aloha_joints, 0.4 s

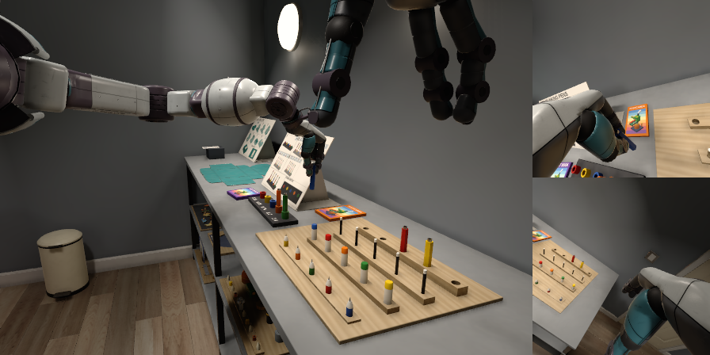R joints 43 108 -4 130 88 -61 43, 546 -408 406, 0 0 -100, 100 0 0, 119, tips 21 -14 152, 30 130 154, 6 130 155. L joints 103 47 -80 97 45 -82 77, 846 270 186, 2 1 -100, -89 -45 -2, 0, tips 21 -44 153, 24 -73 155, 9 -56 79. Torso joints 462. Base. Camera 323 -657 415, 36 90 -23, 93 -37 -2
[1.789, 0.828, -1.393, 1.687, 0.778, -1.437, 1.344, 0.00, 0.021, -0.044, 0.153, 0.024, -0.073, 0.155, 0.009, -0.056, 0.079, 0.743, 1.888, -0.064, 2.272, 1.540, -1.059, 0.756, 1.00, 0.021, -0.014, 0.152, 0.030, 0.130, 0.154, 0.006, 0.130, 0.155, 0.462, 0.000, 0.000, 0.000]

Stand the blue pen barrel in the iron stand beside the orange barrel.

[1.782, 1.017, -1.373, 1.766, 0.831, -1.370, 1.249, 0.00, 0.024, -0.058, 0.149, 0.026, -0.061, 0.150, 0.009, -0.055, 0.080, 0.742, 1.890, -0.061, 2.272, 1.541, -1.061, 0.756, 1.00, 0.021, -0.014, 0.152, 0.030, 0.130, 0.154, 0.006, 0.130, 0.155, 0.461, 0.000, 0.000, 0.000]
